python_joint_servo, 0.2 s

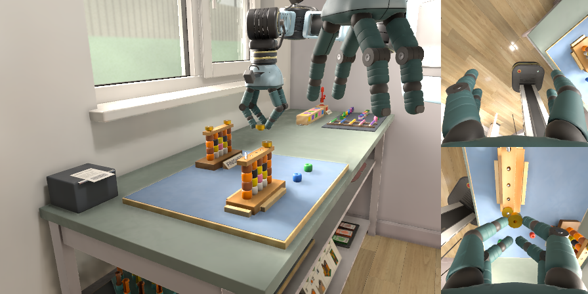R joints 107 61 -106 121 -83 86 -79, 405 -223 183, -1 -1 -100, 73 -68 0, 20, tips 18 -17 131, 19 19 131, -19 9 128, -19 -10 129. L joints 114 48 -97 105 -72 97 -33, 446 185 289, 0 0 -100, 0 -100 0, 112, tips 19 66 131, 19 -66 131, -19 -66 131, -19 66 131. Torso joints 638. Base. Camera 684 526 337, -21 -94 -26, -97 23 -4
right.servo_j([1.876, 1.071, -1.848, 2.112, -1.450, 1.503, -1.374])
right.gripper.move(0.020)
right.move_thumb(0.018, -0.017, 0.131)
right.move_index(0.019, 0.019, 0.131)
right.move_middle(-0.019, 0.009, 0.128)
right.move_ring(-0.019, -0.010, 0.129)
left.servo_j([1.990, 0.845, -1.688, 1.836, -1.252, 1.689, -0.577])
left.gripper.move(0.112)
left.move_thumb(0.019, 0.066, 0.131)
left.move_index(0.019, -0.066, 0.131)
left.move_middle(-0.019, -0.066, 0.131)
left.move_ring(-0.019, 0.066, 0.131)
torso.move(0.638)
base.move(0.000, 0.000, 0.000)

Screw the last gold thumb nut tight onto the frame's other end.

right.servo_j([1.872, 0.940, -1.851, 1.992, -1.430, 1.489, -1.788])
right.gripper.move(0.005)
right.move_thumb(0.018, -0.012, 0.129)
right.move_index(0.019, 0.011, 0.128)
right.move_ring(-0.019, -0.010, 0.128)
left.servo_j([1.990, 0.846, -1.688, 1.837, -1.252, 1.689, -0.577])
